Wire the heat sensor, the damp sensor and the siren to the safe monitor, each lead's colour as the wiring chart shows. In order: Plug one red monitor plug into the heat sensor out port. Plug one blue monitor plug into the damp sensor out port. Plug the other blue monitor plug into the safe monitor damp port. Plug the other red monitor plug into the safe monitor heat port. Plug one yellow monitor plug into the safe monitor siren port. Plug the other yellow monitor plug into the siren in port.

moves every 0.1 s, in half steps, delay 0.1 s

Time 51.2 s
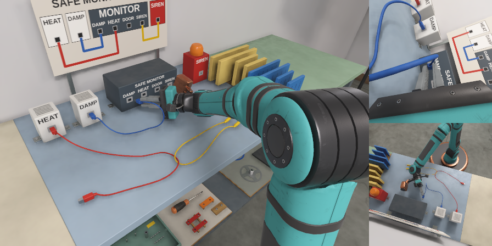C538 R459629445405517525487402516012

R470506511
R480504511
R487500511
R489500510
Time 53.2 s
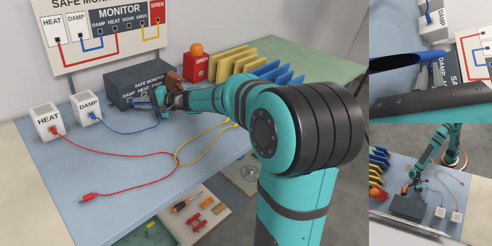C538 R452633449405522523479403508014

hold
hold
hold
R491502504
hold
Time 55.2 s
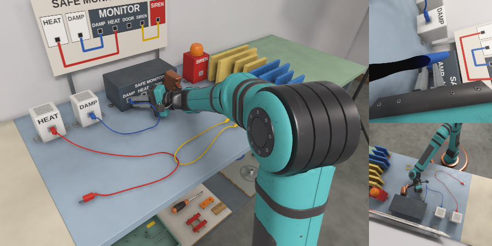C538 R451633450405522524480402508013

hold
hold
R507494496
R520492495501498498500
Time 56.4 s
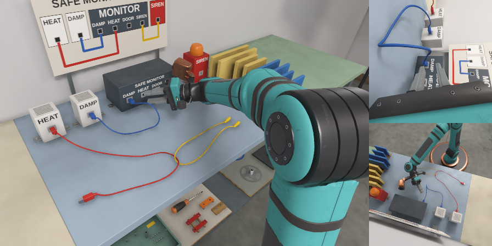C538 R465622443403524511475404485027

R532436419535464493500
R526440412535464493500
R518446408535464493500
R511452404535464493500
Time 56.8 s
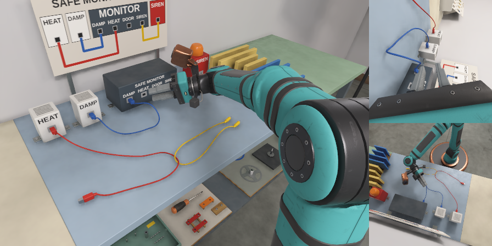C538 R471612430404527497476411462027

R506456400535464493500
R500456399535464493500
R494456399537464493500
R487454399537464493500
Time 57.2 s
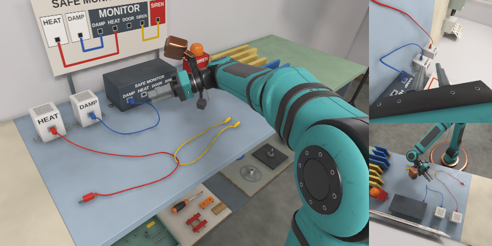C538 R472605414407533484482422440027

R478452403535464493500
R469452405535464493500
R461458407535464493500
R455468405535464493500
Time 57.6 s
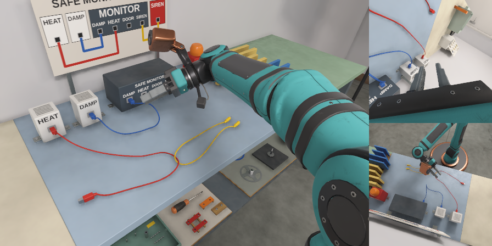C538 R468598399413541474493436423027

R453476405535464493500
R453486405535464493500
R453496403535464493500
R453510405535464493500
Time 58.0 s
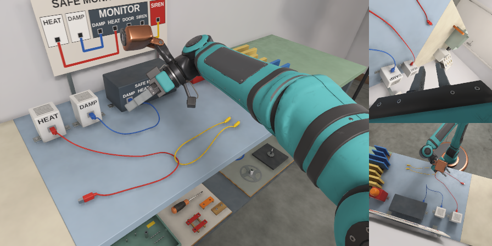C538 R460595384421551466507453412027

R456526410535466493500
R460544417535466493500
R466562427536466495500
R471576437535464493500
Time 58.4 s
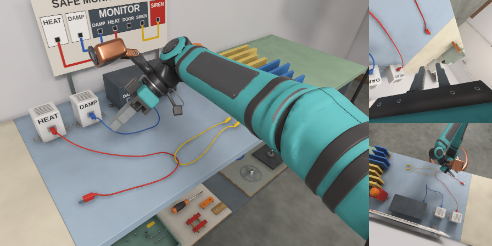C538 R453600370430562463524471407027

R473582445535464493500
R476588450535464493500
R475584454533466494500
R476576458531472494500
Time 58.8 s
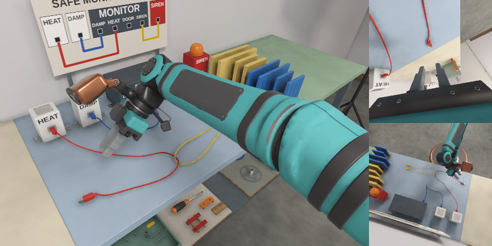C538 R448613361441571463542488410027

R476564465524478496500
R479550472518484496500
R482536481511488499500
R487522486506494500500
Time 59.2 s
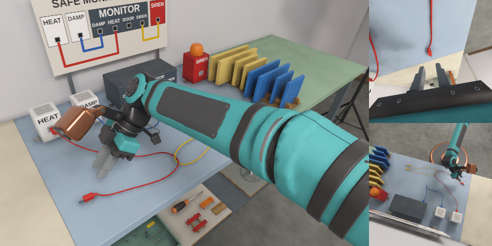C538 R444624356447578466552498415027

R492512492504496499500
hold
hold
hold
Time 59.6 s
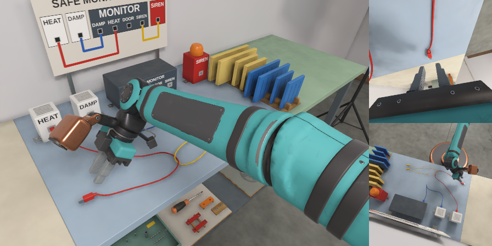C538 R443626354448579467555500416027

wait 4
R497508497496502507500
R493518494490502514500
R490530491486502523500
R489538489482502528500
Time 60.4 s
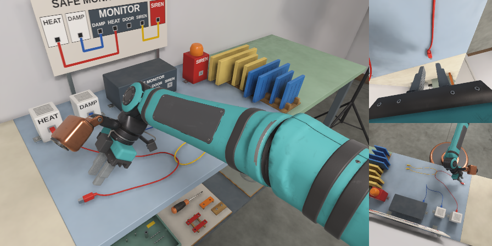C538 R442628354445575465554500416027

R489542489481502532500
R490546489482502530500
R490544491486502523500
R492538492
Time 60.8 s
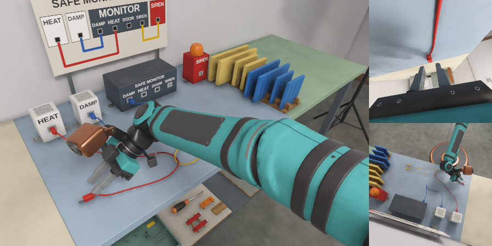C538 R440635352433561458553500415027

R493528494497500505500
R497518495
hold
hold
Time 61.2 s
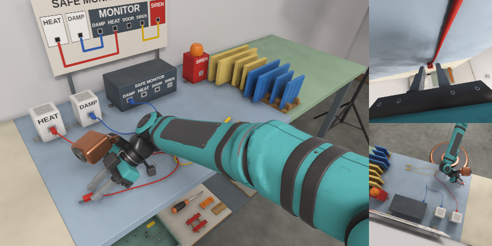C538 R439640352430557457553500415027

hold
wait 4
R501498498500500500479
hold
hold
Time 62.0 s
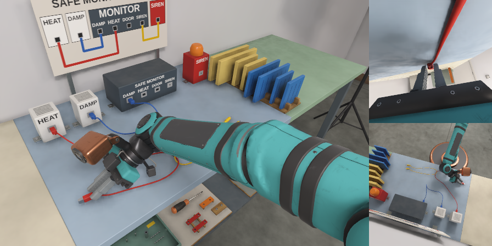C538 R439641352431557457553500415012

hold
R501490498
R502474499498500501500
R503450503494504500500
R506426510487510501500
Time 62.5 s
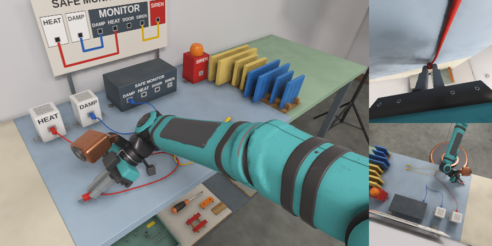C538 R438639352430557456553499415012

R510410523479516503500
R519404538468522502500
R525406554462528502500
R529408563460530504500
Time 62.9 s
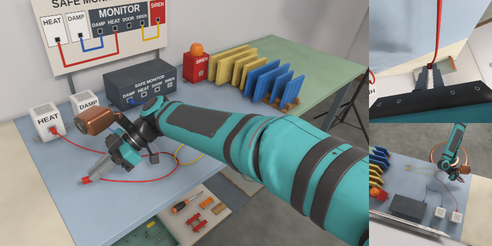C538 R440625356426551456545489411012

R532412568460530504500
R532416573458530503500
R535422578458530503500
R536426582458530503500
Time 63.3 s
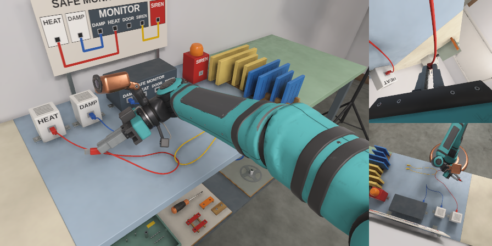C538 R445611367418540459530468410012

R540434585460530502500
R543440588460530502500
R544450592460532502500
R545458597458532503500
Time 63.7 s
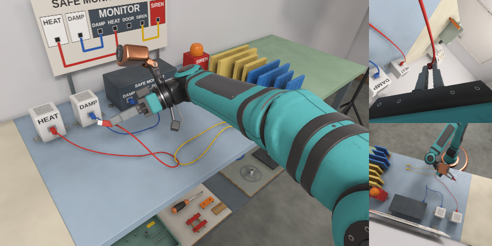C538 R452601382411530465515448416012

R546468599458532503500
R548474602460530504500
R548484602460530502500
R548492602460530502500
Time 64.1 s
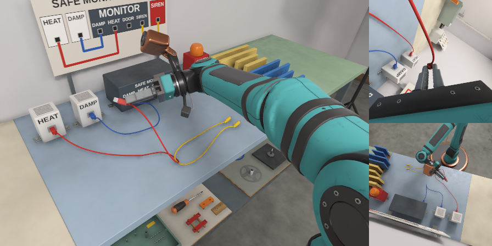C538 R459596398406522475503429429012

R548502602458532501500
R548512602458532503500
R548522600460532502500
R547532597460532502500
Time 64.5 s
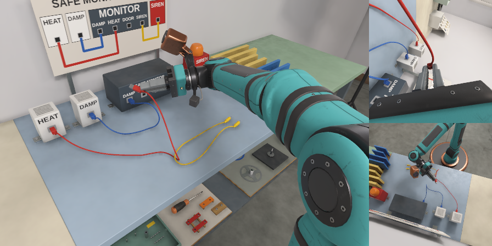C538 R467596415402516487493414449012

R546544593460530502500
R544554590458530501500
R542564584458530501500
R539570579458532501500
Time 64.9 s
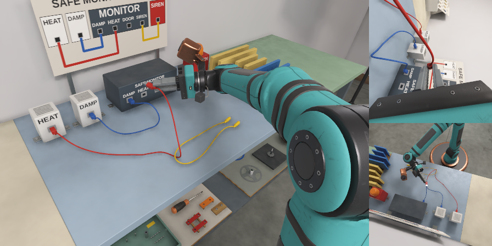C538 R474604431401514500487405472012

R536574574460532502500
R532578573460532502500
R525576571462530502500
R514570566465526501500
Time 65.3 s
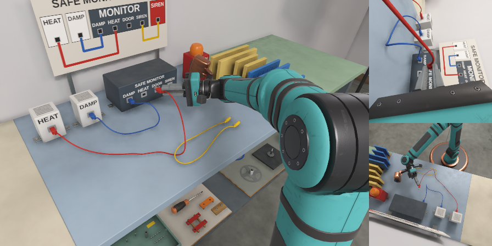C538 R480616444402514514485401497012

R501556558473520501500
R492540547482516499500
R489524534488510499500
R488512522
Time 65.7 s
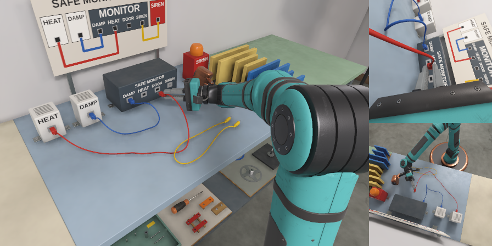C538 R480625453404516523487402513012

R493504513496504499500
hold
hold
hold
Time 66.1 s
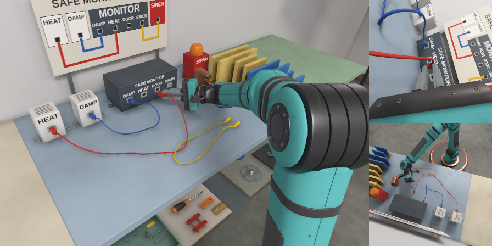C538 R479627456405517524486402516012

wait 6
R491500496
R481502495501500502500
R465506493
R456510493
R452512495
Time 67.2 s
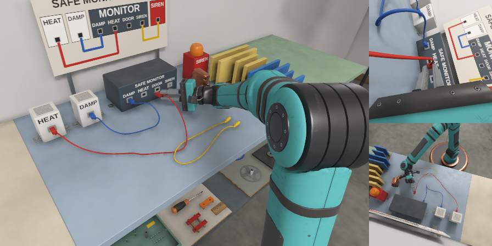C538 R476627455404517525487402516012

R456512501
R463508507
R470506511
R480504513
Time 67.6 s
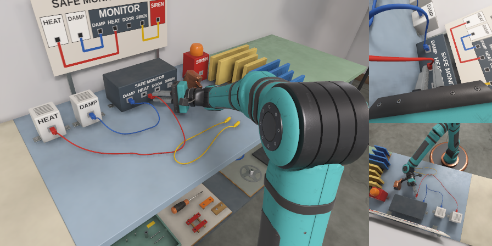C538 R469630456404516524487402516012

R487502511
R489500510
R492498506
R493500504501500498500
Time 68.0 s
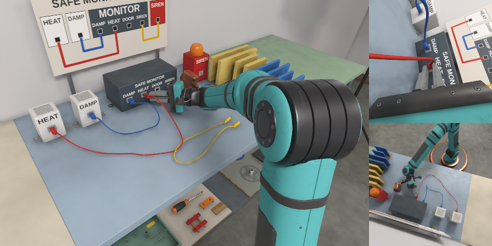C538 R466631458404516524487402516012

R495504503503500497500
R495506503506498493500
R493510502508498492500
R493514502509498488500
